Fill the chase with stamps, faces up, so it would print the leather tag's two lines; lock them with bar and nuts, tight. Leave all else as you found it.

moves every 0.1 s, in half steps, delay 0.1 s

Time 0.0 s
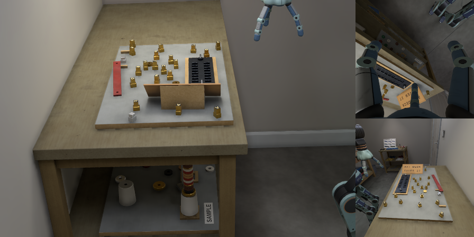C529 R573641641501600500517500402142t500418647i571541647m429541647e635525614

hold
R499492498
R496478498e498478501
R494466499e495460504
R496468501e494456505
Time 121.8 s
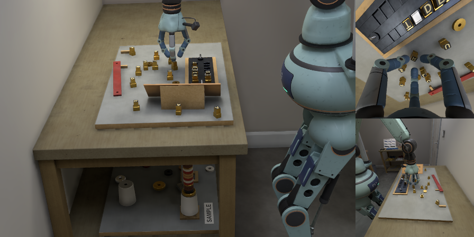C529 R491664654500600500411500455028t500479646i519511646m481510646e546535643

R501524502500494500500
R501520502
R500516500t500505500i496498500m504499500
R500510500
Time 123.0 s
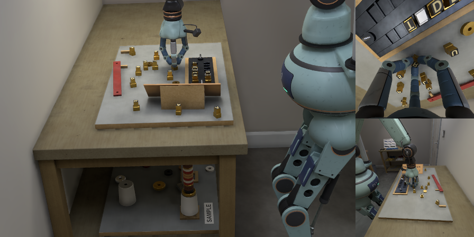C529 R492669654500600500412500452012t500488647i514507647m487508647e543537644

R500492500
R500478500i495497497m506498497
R500460500
R502450499500498500500t500503499
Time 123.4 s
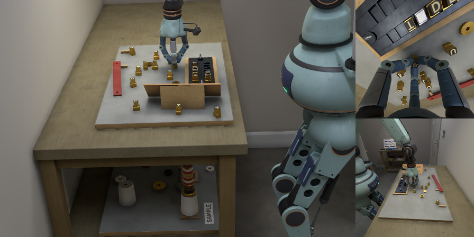C529 R492666654500600500412500452011t500488646i513507646m487507646e546535644

R506458495500492500500
R517474489500480500500
R536486475500458500500
R556494461500438500500
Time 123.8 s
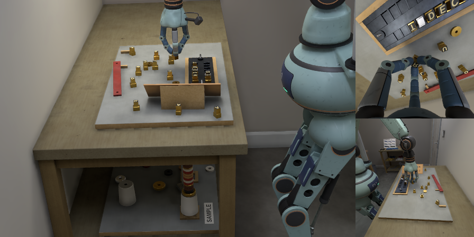C529 R494659652500600500418500442011t500488646i513506646m487507646e552530642

R571500451500422500500
R579500448502414499500i494499498m506499498
R577500449502416499500
R565502456500428500500
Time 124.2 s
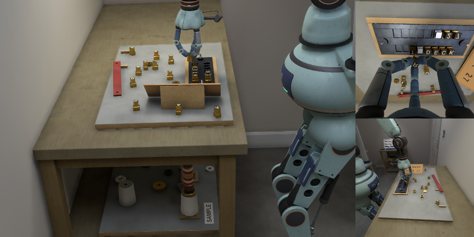C529 R510658642500600500464500407011t500489646i513507646m487507646e560524637

R544510469500448500500i494498497m506498497
R524518482499470498500
R511524494499488498500
R502526499
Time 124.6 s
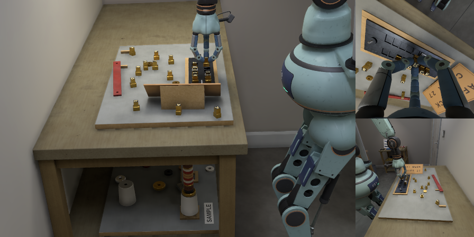C529 R518661636500600500497500400011t500489646i513507646m487508646e561523635

R500522500
R500512500500500500500t500502499
R500506500i493498497
hold
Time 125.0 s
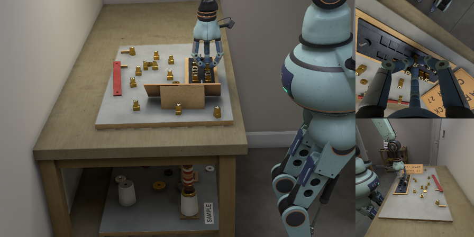C529 R518665636500600500497500400011t500489646i513507646m487508646e558525635

hold
R500498500
hold
hold
Rm507498497
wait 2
R501502502
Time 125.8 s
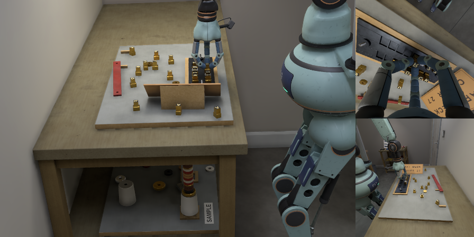C529 R518665636500600500497500400011t500489646i513507646m487508646e558525635

R500506503500502500500
hold
R500504500
hold
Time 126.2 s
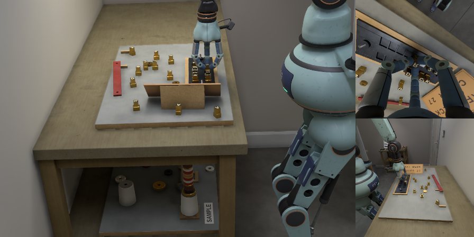C529 R518666636500600500496500400011t500489646i513507646m487508646e557526635

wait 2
R500502500
R500504500
R500506500
R501506502
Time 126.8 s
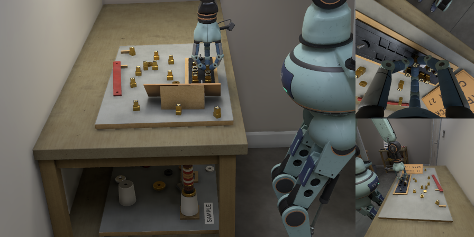C529 R518667636500600500496500400011t500489646i513507646m487508646e556526635

R501506502
R500504500t500501499
hold
hold
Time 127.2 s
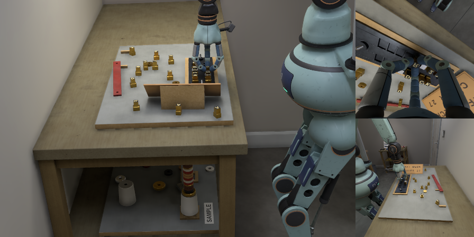C529 R519668636500600500496500400011t500489646i513507646m487508646e556527635

Ri493499497
hold
hold
hold
hold
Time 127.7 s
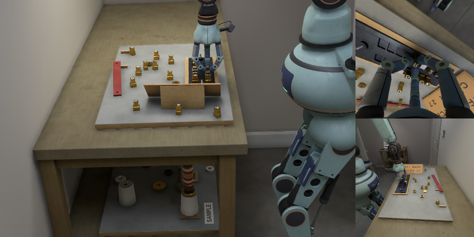C529 R519668636500600500496500400012t500488646i513507646m487508646e556527635

hold
Rt500501500i496499499m504499499
Rt500501500i499500500m501500500
Rt500498500i502501500m498501500
Rt500496500i503502500m497502500
R500500500
Rt500498500
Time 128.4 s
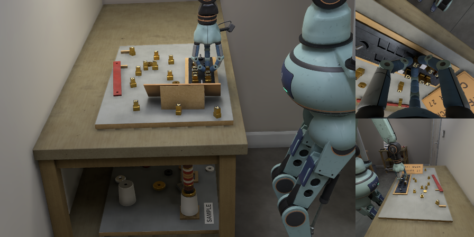C529 R519668636500600500496500400018t500485646i515509646m485509646e556527635

Rt500497500i500501500
hold
Rt500497501
R500496500
hold
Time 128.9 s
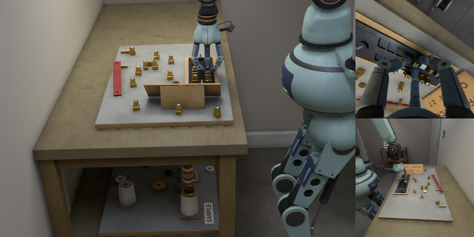C529 R519668636500600500496500400021t500482647i516510646m484510646e556526635

hold
hold
R500496500
R500490500
R500482500
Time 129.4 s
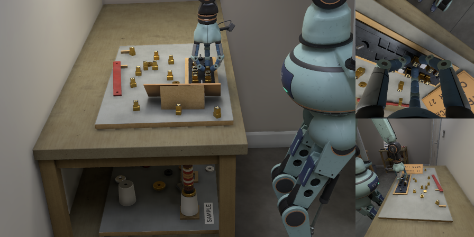C529 R519667636500600500496500400021t500481647i516510646m484510646e556526635

R498476501
R494476505500502500500
R486484511500506500500t500497500i503501500m497501500
R466492528500512500500
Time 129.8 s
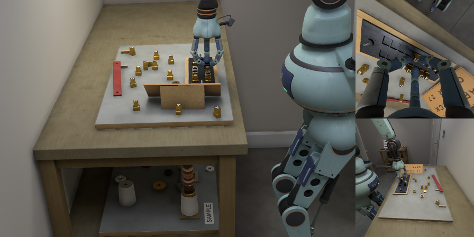C529 R518662637500600500495500400021t500481647i516510646m484510646e560524635

R446498545500518500500t500497500
R428500560500526500500
R414500571500532500500
R409502575500532500500
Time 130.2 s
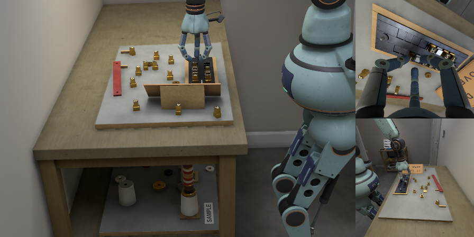C529 R507661645500600499482500402027t500478647i518511646m481511646e556527639

R409502575501532502500
R409500578501534502500
R409500578501534502500
R408500577501534502500
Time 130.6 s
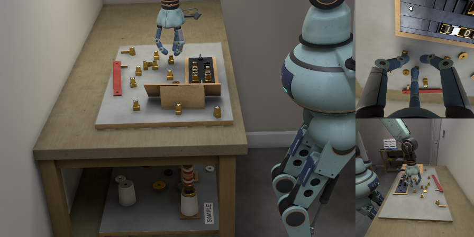C529 R488662662500600499459500409027t500478647i519511646m481511646e545536647

R406500575501532502500
R409500575501532502500
R412502573501532502500
R423504564501528502500
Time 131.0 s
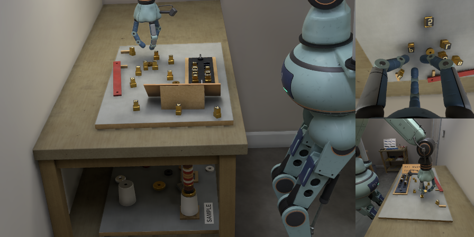C529 R467662679501600500437500422027t500478647i519511646m481511646e535550656

R435504554500524503500
R457506536500516503500
R476506518501508502500
R489504506
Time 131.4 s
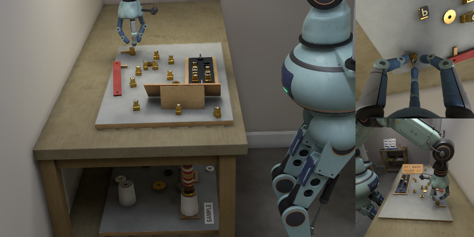C529 R453663691500600499424500435027t500478647i519511646m481511646e527566662

hold
hold
R500500500
hold
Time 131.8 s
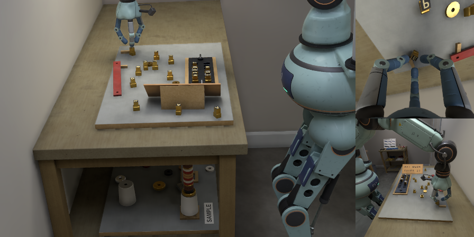C529 R452663691500600500424500435027t500478647i519511646m481511646e527566662

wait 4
R502506499500496500500
R503512500500492500500
R503520500500492500500
R500522500500494500500
